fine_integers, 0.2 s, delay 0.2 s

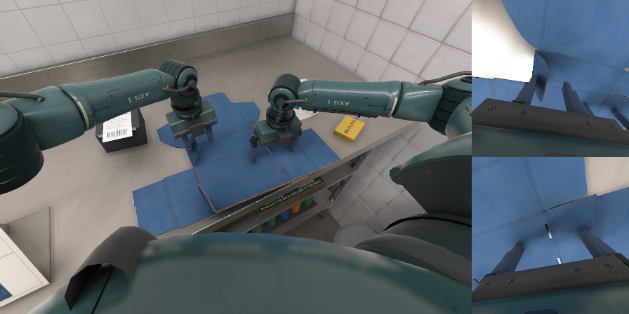R 431 -298 15, 1 0 -100, -7 -100 0, 110. L 514 -109 55, 1 -10 -100, 0 -100 10, 50. Base. Head -24 51. Camera 97 -30 508, 57 -26 -78, -41 -91 0
43061,-29755,1481,31391,-1174,146,10971,51422,-10937,5496,30454,9,174,5020,0,0,0,-4216,8933

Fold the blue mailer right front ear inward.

42843,-29742,384,31349,-1002,6,10993,51542,-8341,5693,31488,0,141,5020,3,-14,-4,-4218,8929
